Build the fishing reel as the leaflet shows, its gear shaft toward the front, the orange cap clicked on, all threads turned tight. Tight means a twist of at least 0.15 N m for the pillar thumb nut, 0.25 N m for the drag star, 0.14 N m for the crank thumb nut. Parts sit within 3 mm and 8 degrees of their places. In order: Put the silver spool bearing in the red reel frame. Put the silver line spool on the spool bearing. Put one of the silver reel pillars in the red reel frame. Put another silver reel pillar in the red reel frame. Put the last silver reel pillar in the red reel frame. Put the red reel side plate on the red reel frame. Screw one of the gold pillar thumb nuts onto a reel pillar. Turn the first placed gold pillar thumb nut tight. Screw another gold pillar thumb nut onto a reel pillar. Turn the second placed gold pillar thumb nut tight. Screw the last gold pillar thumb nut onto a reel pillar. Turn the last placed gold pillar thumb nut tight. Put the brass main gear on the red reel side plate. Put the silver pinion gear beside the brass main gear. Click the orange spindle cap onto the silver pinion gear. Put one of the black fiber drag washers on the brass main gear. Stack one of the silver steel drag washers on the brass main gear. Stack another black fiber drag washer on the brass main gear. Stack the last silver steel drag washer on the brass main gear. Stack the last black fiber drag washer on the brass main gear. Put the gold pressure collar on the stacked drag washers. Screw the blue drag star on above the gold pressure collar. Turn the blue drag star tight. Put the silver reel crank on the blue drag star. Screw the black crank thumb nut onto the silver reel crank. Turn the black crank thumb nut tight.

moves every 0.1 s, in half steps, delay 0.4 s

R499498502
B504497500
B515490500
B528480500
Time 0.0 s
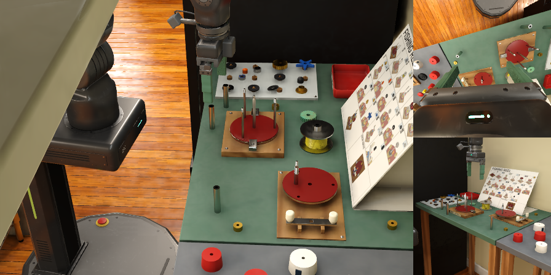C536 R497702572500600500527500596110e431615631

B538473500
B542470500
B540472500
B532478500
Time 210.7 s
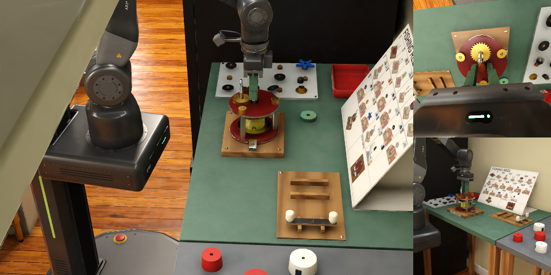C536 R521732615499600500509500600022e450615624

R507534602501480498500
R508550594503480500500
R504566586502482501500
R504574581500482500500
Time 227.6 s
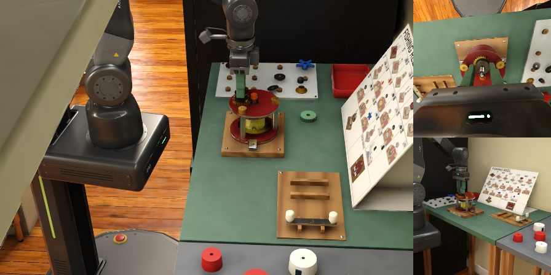C536 R513735615500600500510500599032e446614623

R500500500500500503507
hold
hold
hold
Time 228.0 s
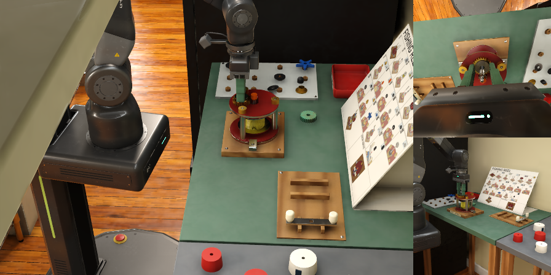C536 R513736615500600500510500599032e446614623

hold
hold
hold
hold
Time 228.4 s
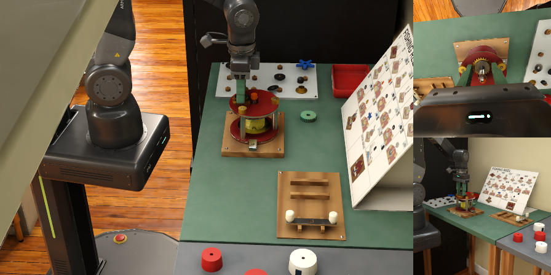C536 R513736615499600500510500599040e447614623

R508478507500500497508
R519458514500498497500
R545454531500492500500
R567466548500488503500
R574486565500484500500
R567504575500482500500
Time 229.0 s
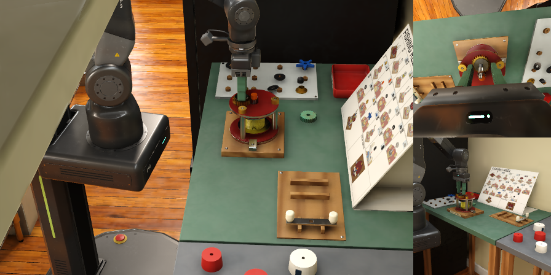C536 R515732616500600500510500600039e444614623

R555520583500482500500
R545532588501484498500
R536540590501486498500
R528544589501488498500
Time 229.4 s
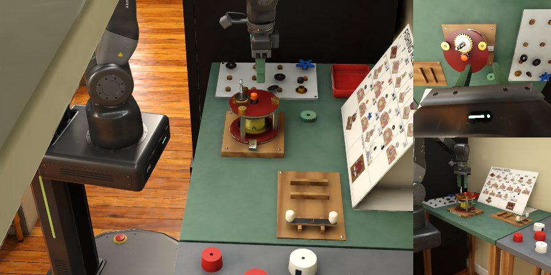C536 R529728629500600499499501600047e454616628

R523548589501488498500
R520550589501490498500
R518552588503488500500
R517554587503488500500
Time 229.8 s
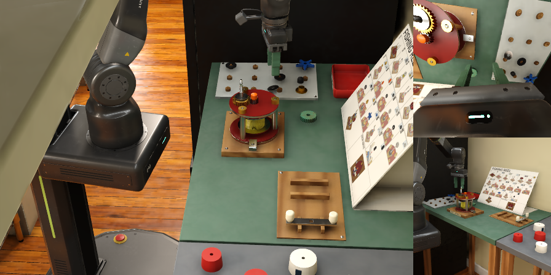C536 R538736648500600499488501599047e466620637

R517554587501488498500
R515552583501488498500
R511546566500490500500
R507538543500492500500
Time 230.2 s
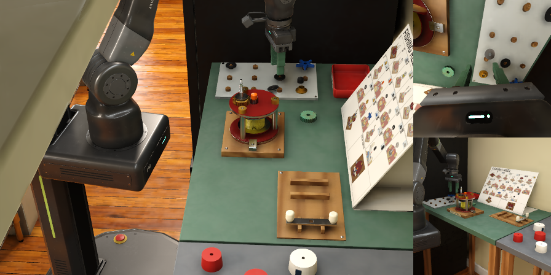C536 R542747668500600500479500598047e476627648

R503522521
R500506506503498500500
hold
hold
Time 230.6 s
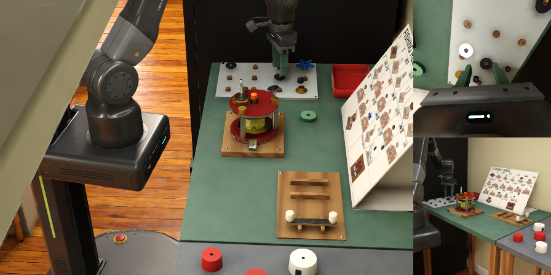C536 R545757682500600499472501596047e482635659

hold
hold
R497498497
R496496499
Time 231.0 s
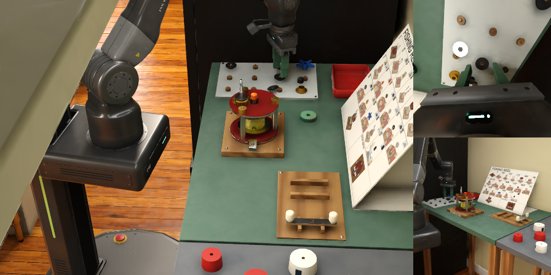C536 R545758683499600500471500596047e483635659

R496496499
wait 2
R498510499
R497520497
R497522497
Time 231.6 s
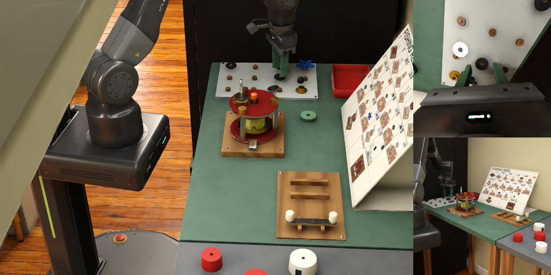C536 R545758683500600500471500596047e483635659

R498514499
R498508499
hold
hold
hold
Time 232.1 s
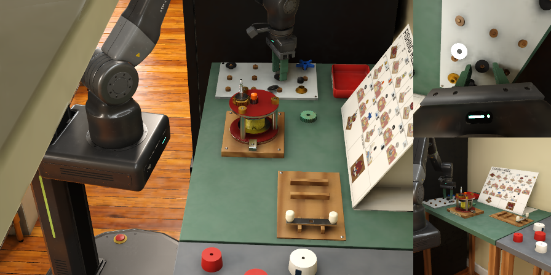C536 R544762683499600500471500596047e484637660

R498498499498500499460
R498498499498500499460
R497498500500500500460
hold
R498498499501500498460
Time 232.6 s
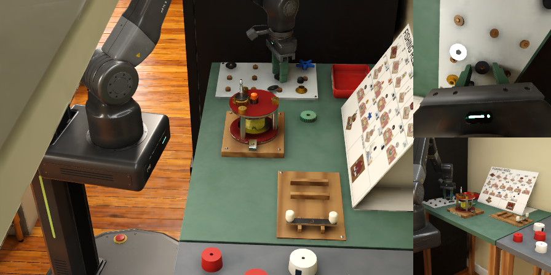C536 R545763683500600500471500596047e485637661

R498498499501500498490
R498498499500500500490
R498498499500500500490
hold
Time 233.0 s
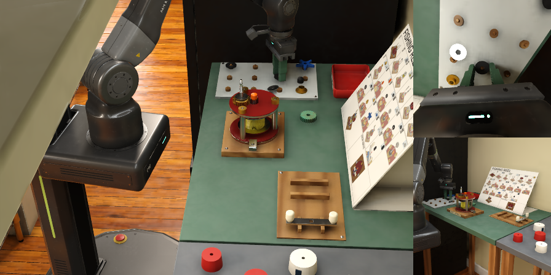C536 R544763683500600500471500596032e484637661

hold
hold
hold
hold
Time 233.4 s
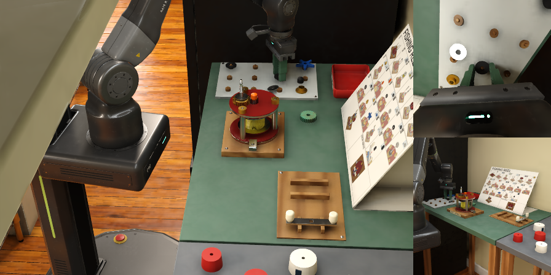C536 R545763683500600500471500596032e484637661

R495476493
R490450484500502500500
R481430462500508500500
R472424444500512500500
R466422433500512500500
R464426429499512502500
R463428427499514502500
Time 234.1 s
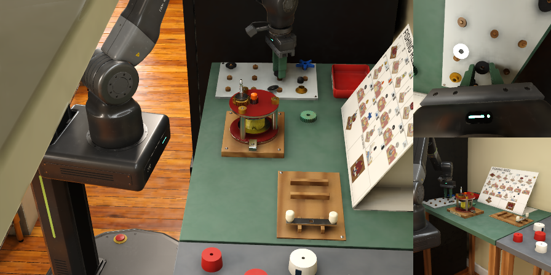C536 R543756681500600500472500596032e479632656

R464430426500514500500
R462436422500514500500
R461442418499514502500
R459448413499514502500
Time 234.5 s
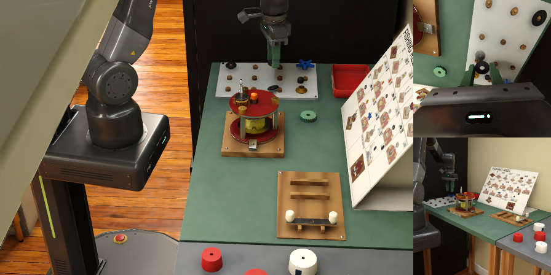C536 R537740667500600500482500598032e467622643

R456456411499514502500
R454468407498514499500
R453476405498514499500
R454484404499514502500
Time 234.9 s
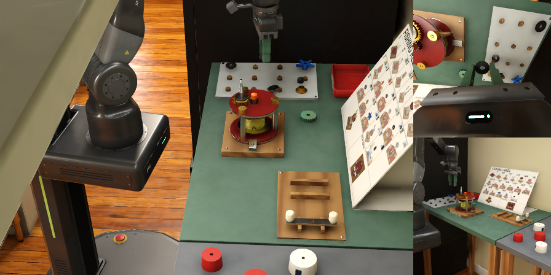C536 R529727650500600501492500600032e452616632

R457490406499512502500
R464500423499510502500
R472506444497510500500
R487506470
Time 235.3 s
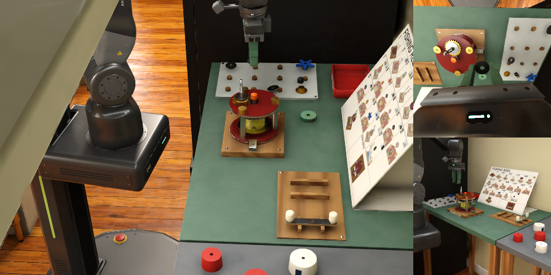C536 R520720630501600501502499600032e440613624

R495504490
R498502499500500500500
R500500500
R500500500
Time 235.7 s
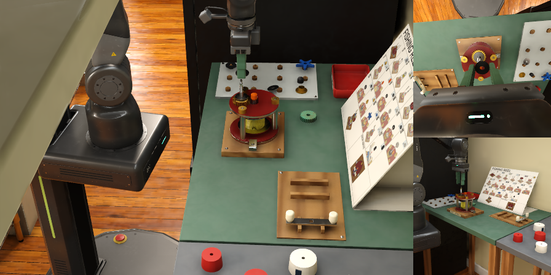C536 R513720615500600500510500599032e435613622

R500506500
R497514500500500503500
R497518500
R498520499
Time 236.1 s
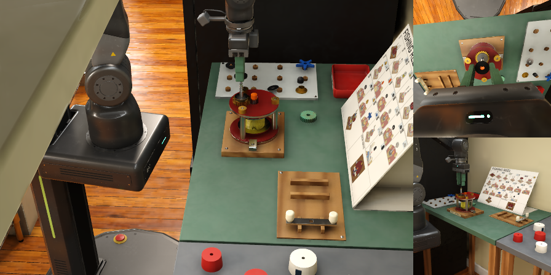C536 R513721615500600500510500599032e435613622

R500520500
R500522500
R498532499
R498540499
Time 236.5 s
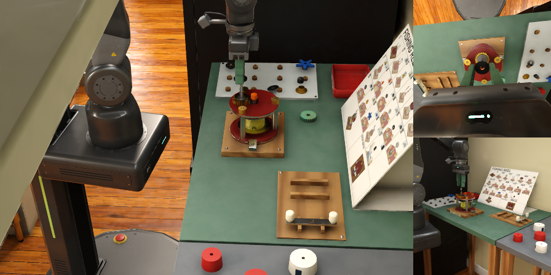C536 R513724615499600500510500599032e438613622

R497540500
R497530500
R497516500
hold
